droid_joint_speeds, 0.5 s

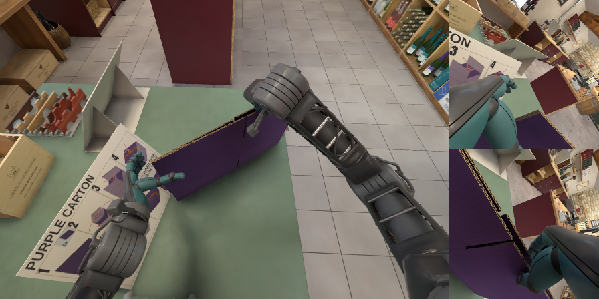R joints 41 39 -27 121 20 -110 9, 534 -301 328, 4 -50 -86, 99 16 -5, 6, tips 14 37 124, 18 59 124, 4 58 125, -13 57 121. L joints 21 32 -44 131 1 -61 136, 512 12 299, 46 -86 -22, -80 -51 31, 96, tips 15 36 107, 21 -130 107, 4 -130 108, -13 -131 104. Torso joints 365. Base. Head -25 58. Camera 222 -29 755, 48 -22 -85, -42 -91 0

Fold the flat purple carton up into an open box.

[0.00, 0.00, 0.00, 0.00, 0.00, 0.00, 0.00, 1.00, 0.000, 0.000, 0.000, 0.001, -0.003, -0.001, 0.000, 0.000, 0.000, 0.000, 0.000, 0.000, -0.02, 0.00, -0.03, -0.04, -0.03, 0.07, 0.01, 0.00, 0.000, -0.008, 0.007, 0.000, 0.011, 0.009, 0.000, 0.012, 0.010, 0.000, 0.013, 0.010, -0.001, 0.000, 0.000, 0.000, 0.00, 0.00]
